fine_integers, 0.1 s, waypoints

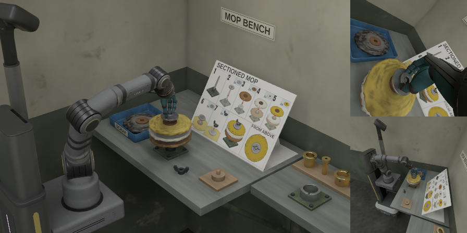R 437 -22 170, 0 0 -100, 86 51 0, 28, tips 12 18 104, 18 57 105, 3 59 105. Base. Camera -678 -1549 1180, 53 70 -48, 79 -61 -2
43660,-2180,16992,15614,27230,-34,2801,1229,1758,10424,1759,5709,10470,319,5928,10550,0,0,0

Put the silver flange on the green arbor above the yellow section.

43650,-2162,15317,15703,27185,11,1419,1239,3359,10030,1703,4918,10282,376,5203,10332,11,44,4
